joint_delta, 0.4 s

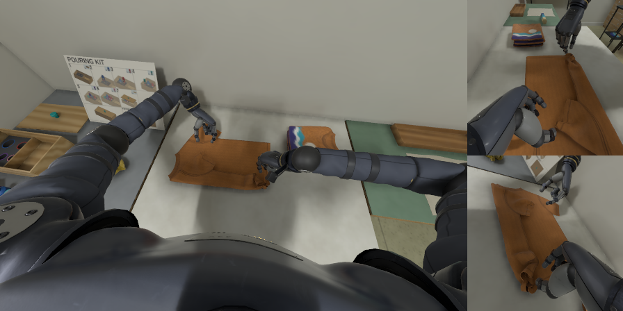R joints 64 47 -98 125 42 -54 50, 376 -75 65, -17 0 -99, 73 67 -13, 12, tips 15 28 124, 15 65 125, 6 44 75, -10 40 66, -21 39 60. L joints 54 32 -58 63 94 -93 -39, 499 191 74, -57 9 -82, -22 94 26, 29, tips 15 -16 124, 15 -77 125, 6 -44 74, -10 -40 66, -22 -39 59. Torso joints 743. Base. Head 8 60. Camera 116 9 638, 49 7 -87, 14 -99 0

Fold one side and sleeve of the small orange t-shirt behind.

R516525472511486581372506t500497500i500504500m500500500r500500500l500500500 L500500500499500500499501t500500500i500501500m500500499r500500500l501500499 B500500500 E501500
